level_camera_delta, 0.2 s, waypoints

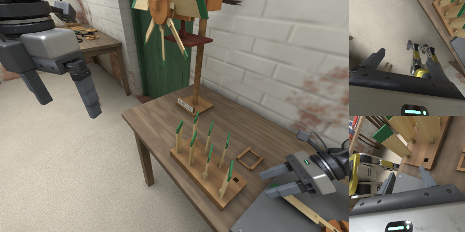R 255 414 213, -78 63 0, 30 37 88, 64. L -196 163 237, 0 100 0, 94 0 -34, 110. Base. Camera 540, 0 63 77, 100 0 0

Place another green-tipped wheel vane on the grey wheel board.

R472492495528507520500 L500500500
